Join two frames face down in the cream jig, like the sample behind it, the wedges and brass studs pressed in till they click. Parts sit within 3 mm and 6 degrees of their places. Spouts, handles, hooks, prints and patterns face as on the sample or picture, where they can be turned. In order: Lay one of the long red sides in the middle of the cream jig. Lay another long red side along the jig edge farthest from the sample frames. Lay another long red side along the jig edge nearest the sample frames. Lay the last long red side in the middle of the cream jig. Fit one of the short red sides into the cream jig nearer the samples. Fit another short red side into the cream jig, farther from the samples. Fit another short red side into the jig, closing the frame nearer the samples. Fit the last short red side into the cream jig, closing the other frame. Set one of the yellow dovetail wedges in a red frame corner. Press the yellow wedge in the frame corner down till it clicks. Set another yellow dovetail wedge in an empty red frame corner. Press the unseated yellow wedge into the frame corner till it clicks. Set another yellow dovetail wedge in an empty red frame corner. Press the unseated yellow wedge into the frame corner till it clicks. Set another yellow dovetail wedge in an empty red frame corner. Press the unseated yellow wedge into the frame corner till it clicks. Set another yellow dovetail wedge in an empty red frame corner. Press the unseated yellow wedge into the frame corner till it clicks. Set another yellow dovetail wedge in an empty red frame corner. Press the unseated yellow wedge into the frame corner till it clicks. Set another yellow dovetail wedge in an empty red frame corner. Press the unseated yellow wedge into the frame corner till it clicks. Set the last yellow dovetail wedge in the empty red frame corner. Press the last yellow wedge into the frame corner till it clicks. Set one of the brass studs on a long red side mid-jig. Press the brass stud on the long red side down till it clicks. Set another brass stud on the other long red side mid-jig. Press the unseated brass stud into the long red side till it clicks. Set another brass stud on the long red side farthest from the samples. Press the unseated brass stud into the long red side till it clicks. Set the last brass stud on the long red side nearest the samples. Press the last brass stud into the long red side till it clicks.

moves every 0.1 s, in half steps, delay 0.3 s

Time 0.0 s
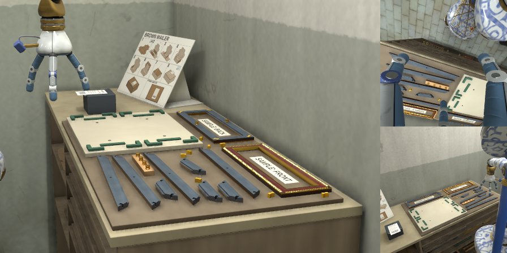C515 R414579643500600500489500599142t500418647i571541647m429541647e336503661

hold
B502500501
B508500504
B516500509
B524499514
B531499517
B536499520
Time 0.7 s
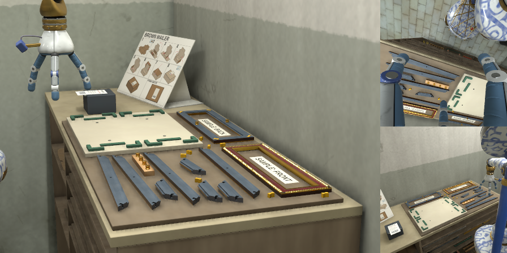C515 R418579645500600500488500599142t500418647i571541647m429541647e339503661

B540500522
B543500524
B544499525
B543499524
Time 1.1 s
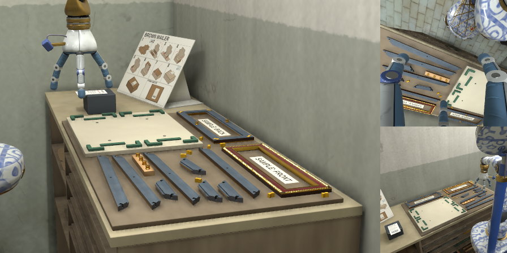C515 R434580653500600500482500598142t500418647i571541647m429541647e354503664

B540499522
B537500521
B532500518
B526499515
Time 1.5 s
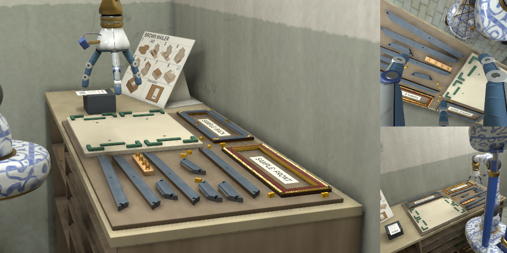C515 R453580663499600500475500597142t500418647i571541647m429541647e373503670

B519499510
B511500506
hold
hold
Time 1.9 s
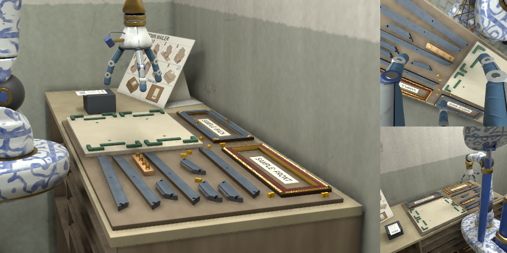C515 R464580671499600500470500596142t500418647i571541647m429541647e384503673

hold
hold
hold
hold
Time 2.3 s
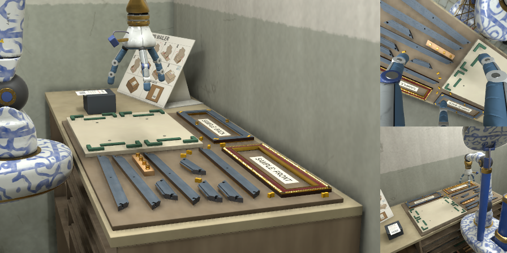C515 R465579672500600500470500595142t500418647i571541647m429541647e385503674

R507508495500508500500t500504500i496498500m504498500
R514514493498516499500t500510500i492495500m508495500
R509512495t500512500i490494500m510494500
R503504497500504500500t500510500i491495500m509495500
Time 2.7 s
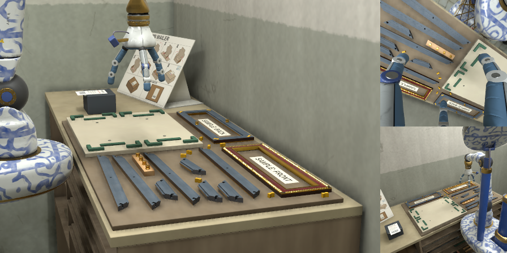C515 R465580672500600500472500596142t500419647i570540647m430540647e385503674

Rt500507500i491495500m509495500
Rt500505500i491495500m509495500
Rt500505500i491495500m509495500
R503502500500504500500t500506500i491495500m509495500
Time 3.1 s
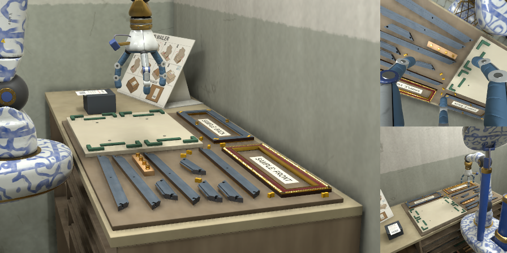C515 R467582671500600500478500597117t500433647i558533647m442533647e387504674

R514516493497516500500t500507500i491495500m509495500
R529536480496536499500t500508500i490494500m510494500
R544558469496556499500t500508500i490494500m510494500
R553578458497572497500t500508500i490494500m510494500e572518495
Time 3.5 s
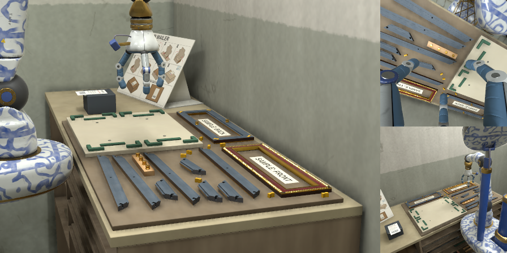C515 R468583670500600499483501599095t500440647i547527647m453527647e388504675

R556594448497584497500t500508500i495497500m505497500e579524483
R553604440498592496500t500508500i495497500m505497500e584532474
R546612439500594494500t500511500e581536466
R536610441502590494500t500502499i495497499m505497499e573540459
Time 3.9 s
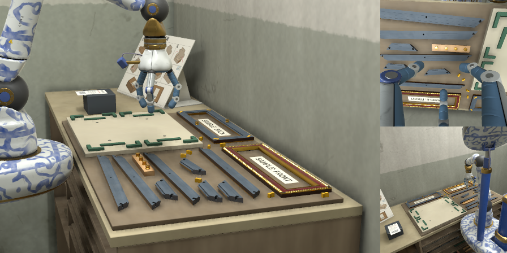C515 R479599661499600496534504594072t500451647i536521647m464521647e404508674

R527598447504580495500t500501499i498499499m502499499e559538458
R518578457504564495500t500505500e543532461
R509556471503546497500t500507500i494497499m506497499e527522471
R503530484503524497500t500501500i501500500m499500500
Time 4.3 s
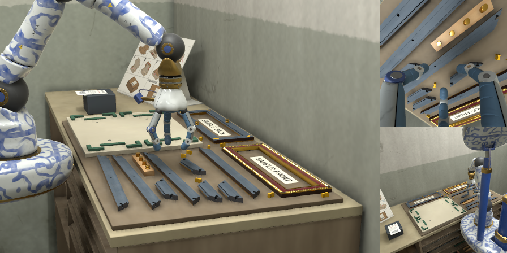C515 R487623649498600498584502554061t500457646i531518646m468518646e420516666

R501510496501508498500t500501500
hold
hold
R497508500
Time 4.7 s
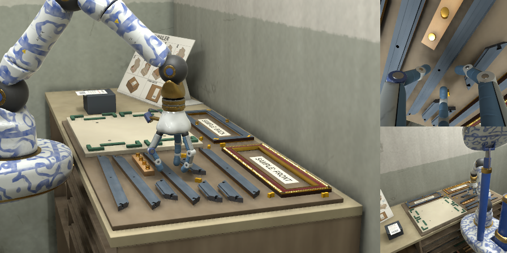C515 R488631645500600500594500534057t500461647i531517646m469517646e424520662

R496518499
R498520499
R500514500
R500508500
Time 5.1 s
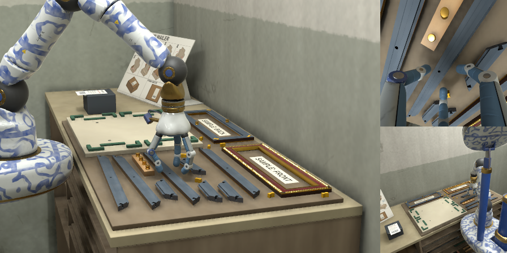C515 R487633645500600500594500534058t500463647i532518646m468518646e425520662

R500502500
hold
hold
Rt500504502i496498501m504498501
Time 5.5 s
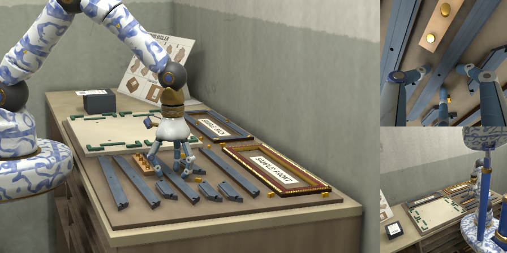C515 R487635645500600500594500534058t500463647i532518646m468518646e426521661

hold
Rt500504502i496498501m504498501
Rt500504502i496498501m504498501
Rt500504502i496498501m504498501
Rt500505501m504498501
Rt500507500i496498501m504498501
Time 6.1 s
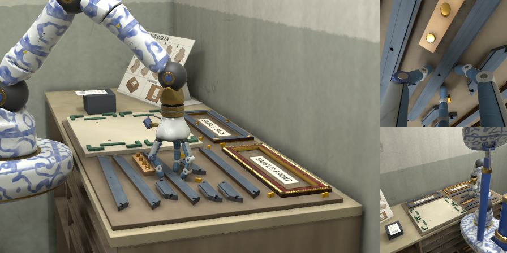C515 R487635645500600500594500534049t500467649i528516647m472516647e426521661

Rt500508500m504498501
Ri497498501
Rt500509499i497497501m503497501
Rt500510498i498496501m502495501
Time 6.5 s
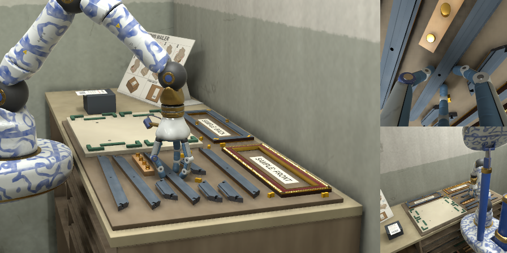C515 R487635645500600500594500534041t500472651i525515649m475515649e426521661

Ri498495501m501494501
R500500500i499493500m501493500
R500490500i498492500m502491500
R500476500
R500458503500498500500
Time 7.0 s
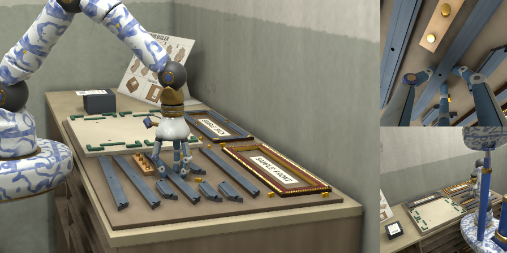C515 R487634645500600500594500534039t500473652i524515651m476515652e425521661

R499448507500494500500
R500452528500478500500
R498464556500460500500
R494480589500438500500
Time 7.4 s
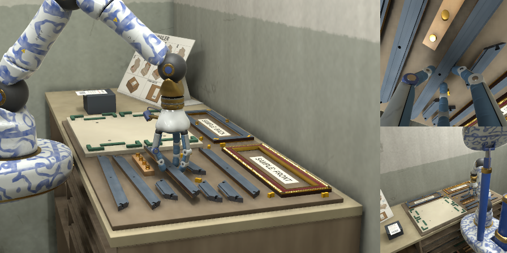C515 R487626646500600500593500536039t500472652i524514652m476514653e422518662

R488494610500420500500
R482500621500408500500
R477500624500406500500
R470498623500406500500
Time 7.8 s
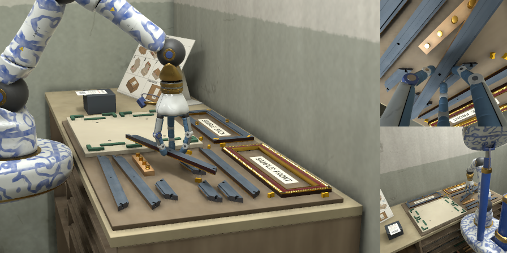C515 R486622663500600500569500572039t500472652i524514652m476513653e417515667

R465498620502406501500
R458500616502408501500
R453500615502408501500
R449500614500408500500
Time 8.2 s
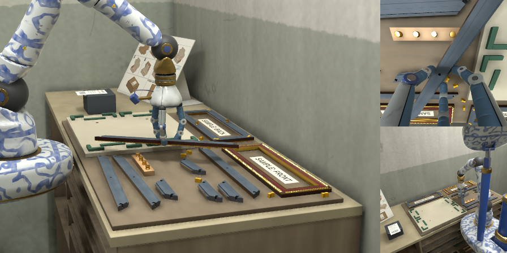C515 R480621690500600500504500600039t500472652i524514652m476513653e414513673

R443498614500406500500
R436498611502406501500
R431500607502408501500
R426500607502408501500
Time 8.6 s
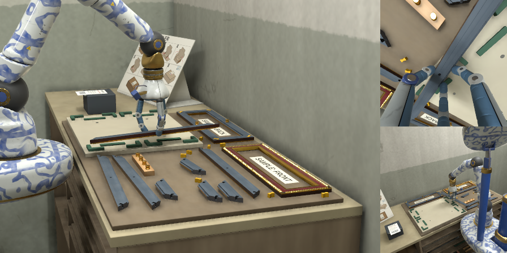C515 R469621715500600500438500578039t500472652i524514652m476513653e413512678

R420500605502408501500
R417500600502410501500
R420500589502418501500
R439502566502440501500
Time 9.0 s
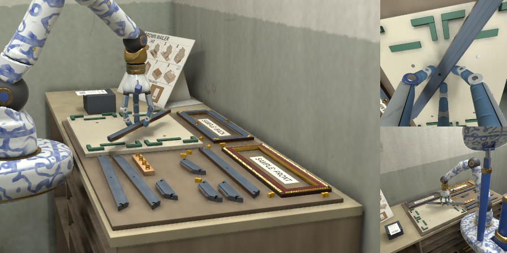C515 R453621739500600500402500519039t500472652i524514652m476513653e413513684

R460508542503462500500
R480510520503482500500
R496512505
hold
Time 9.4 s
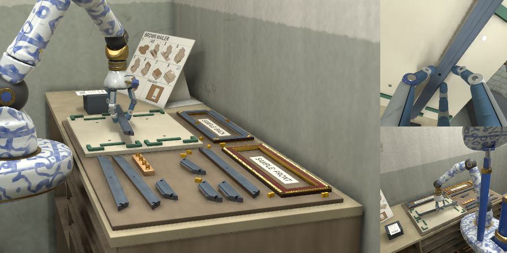C515 R439622754499600500404499472039t500472652i524514652m476513653e415515690

hold
hold
R498510499497500500500
R497520497496498502500
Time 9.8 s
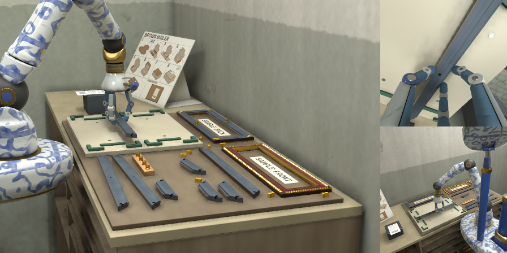C515 R438624755499600501405500470039t500472652i524514652m476513653e416515691

R498516499
R500508500497500500500
R499504502
R499502504
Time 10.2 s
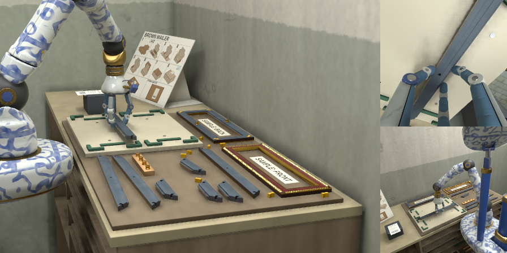C515 R438627754498600499405498469039t500472652i524514652m476513653e418517692

R500504503503500500500
R501508498504500501500
R501510498
R501508498
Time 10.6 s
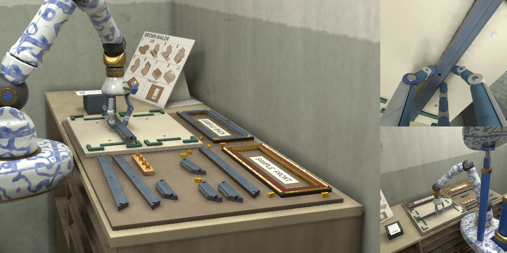C515 R438628755499600499405498469039t500472652i524514652m476513653e418517693

R500504500
hold
R500500500
hold
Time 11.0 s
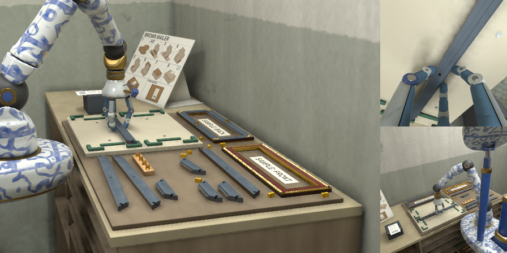C515 R438630755498600500405498469039t500472652i524514652m476513653e419518693

Rt500508498i499495499m502495499
Rt500503500i500498500m501498500
Rt500499500i501500500m499500500
Ri501501500m499501500
Rt500499499i502501500m498501500
Rt500498499i503501500m497501500
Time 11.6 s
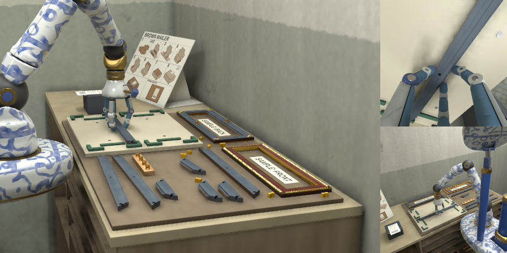C515 R438630755498600500405498469040t500471653i524514652m476514653e419518693

Rt500497497i503501498m497501498
Rt500500496i502500496m499500496
Rt500499496i503501496m498501496
Rt500496497i506503497m495503496
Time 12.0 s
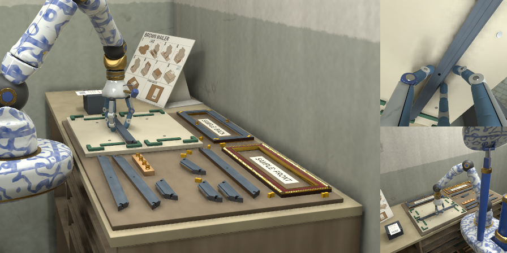C515 R438630755498600500405498469045t500469652i526515652m474515653e419518693

Rt500495498
Rt500497499i502502499
Ri500500499
Rm500501500
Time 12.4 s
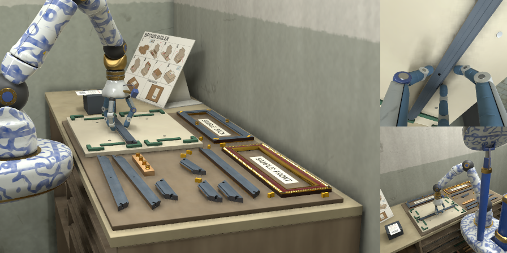C515 R438630755498600500405498469051t500466647i530517648m471516648e419518693

Rm501500500
R500490500
R500482497500502500500
R502478488500508500500
R506478477500520500500
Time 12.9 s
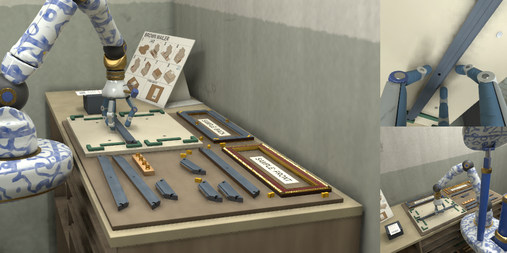C515 R438630755498600500405498469054t500464647i530518647m470518647e419518693

R517486446500544500500
R524496416500570500500
R529500391498590499500
R531500379497600500500
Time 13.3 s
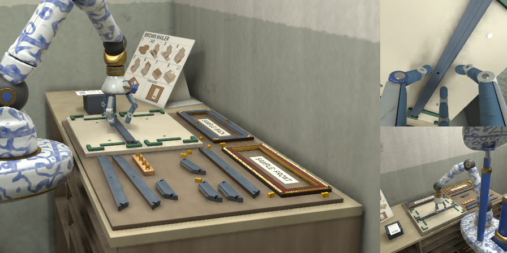C515 R439625751498600500402498481054t500464647i530518646m470518647e414514688

R527498374497602500500
R527498371498602499500
R523500370498602499500
R518500369497602500500
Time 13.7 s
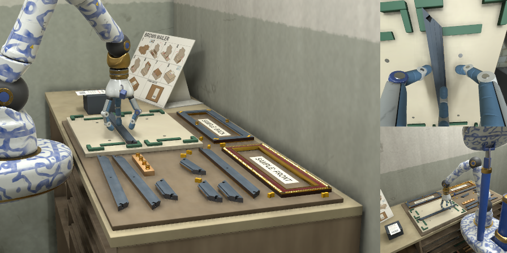C515 R445625727499600501412499547054t500464647i530518646m470518647e403508680

R515500369497602500500
R512500367497604500500
R508498366497602500500
R505500366497602500500
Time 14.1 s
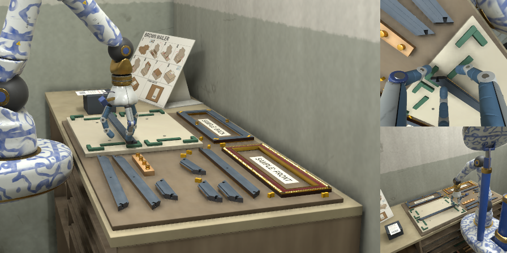C515 R450625699500600501470499595054t500464647i530518646m470518647e395505675

R502500366497602500500
R499500364497602500500
R497500367497598500500
R495502378497590500500
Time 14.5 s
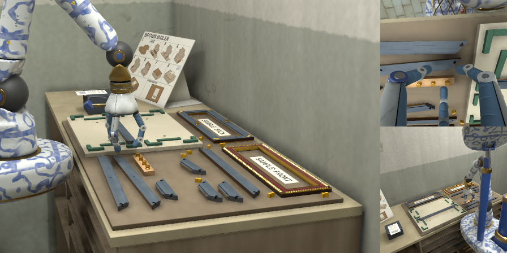C515 R451625670500600500546500589054t500464647i530518646m470518647e393505670

R495510410497566500500
R496518442497542500500
R499522470497520500500
R501520490
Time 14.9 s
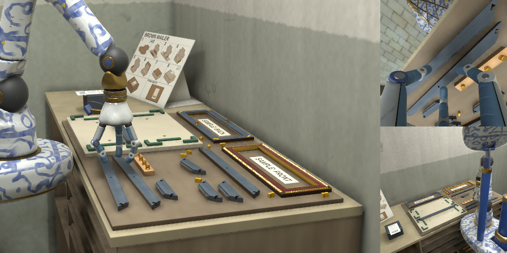C515 R450625643500600500593500538054t500464647i530518646m470518647e396506664

R500512500
hold
hold
hold
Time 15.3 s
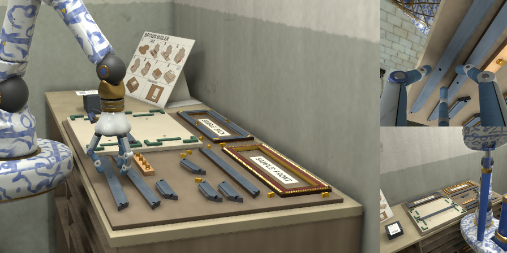C515 R450630637500600499597501525054t500464647i530518646m470518647e400507662

R500512500503500500500t500499500i502501500m498501500
R500522500
R502522501t500499500
R502514501
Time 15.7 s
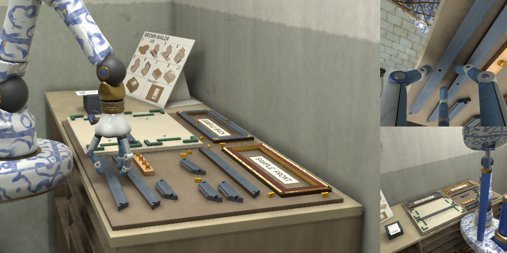C515 R450630637500600499597500525054t500464647i530518646m470518647e401508662

R500508500
hold
hold
hold
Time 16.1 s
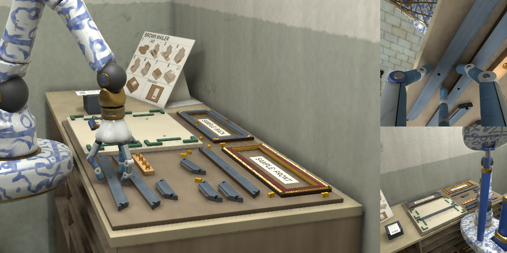C515 R450634638500600500597500525058t500463647i532519647m468519647e403509661

Rt500504502i497498501m503498501
hold
Rt500504502i497498501m503498501
Rt500504502i496498501m503498501
Rt500505501m503498501
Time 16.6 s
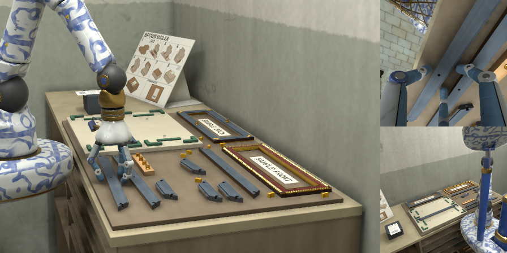C515 R450635637500600500597500525053t500466648i530517647m470518647e403509660

Rt500505501i496498501m503498501
Rt500507500i496498501m504498501
hold
Rt500506500i497497501m503498501
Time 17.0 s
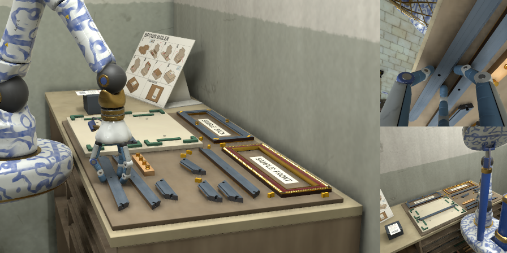C515 R450635637500600500597500525045t500471650i527516648m473516649e403509660

Rt500507500m503496501
Rt500508499i498495501m502495501
Rt500509499i499494501m502494501
R500498500i499493501m502493500
R500488500i498492500m502492499
